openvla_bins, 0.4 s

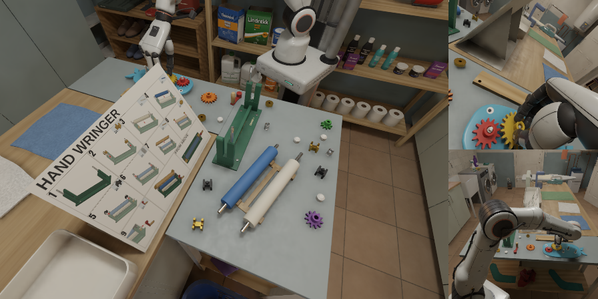R -248 -324 887, 3 60 80, -52 69 -50, 11, tips 22 50 177, 34 82 179, 8 82 178, -14 61 79, -31 60 72. Base. Camera 593, 0 -59 -81

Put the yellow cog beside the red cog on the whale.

128 132 134 128 128 128 1 128 128 128 128 128 128 128 128 128 128 128 128 128 128 128 128 128 128
